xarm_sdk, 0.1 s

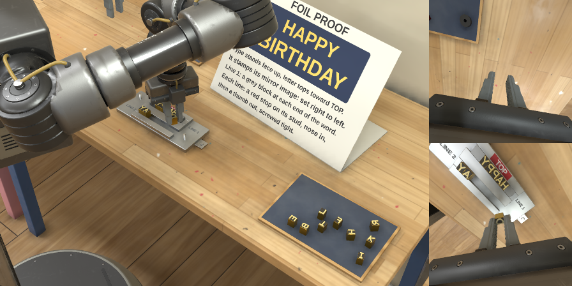R 389 -53 76, 0 0 -100, 100 -8 0, 15. L 403 361 119, 0 0 -100, -91 -41 0, 23. Base. Camera -10 -1035 1055, 32 63 -71, 89 -45 1
right.set_servo_cartesian([388.6, -52.6, 76.1, 179.7, 0.2, 85.3])
right.set_gripper_position(115)
left.set_servo_cartesian([402.9, 360.9, 118.6, 179.8, 0.0, -66.1])
left.set_gripper_position(177)
base.move(0.0, 0.0, 0.0)

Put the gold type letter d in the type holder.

right.set_servo_cartesian([371.5, 1.4, 69.1, 180.0, 0.1, 105.4])
right.set_gripper_position(0)
left.set_servo_cartesian([402.8, 360.8, 118.8, 179.8, 0.0, -66.1])
